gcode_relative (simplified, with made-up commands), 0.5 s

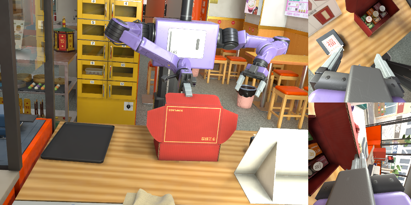R 546 -54 266, 93 1 -37, 37 0 93, 2. L 416 251 261, 31 -41 -86, -78 -63 2, 94. Base. Camera 1774 -346 650, -94 12 -32, 10 99 8

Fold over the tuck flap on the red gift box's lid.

T1 G91 G1 X-1.1 Y0.1 Z-27.3 A0.6 B-26.4 C-0.1 S0.0
T2 G91 G1 X0.0 Y0.0 Z0.0 A0.0 B0.0 C0.0 S94.0
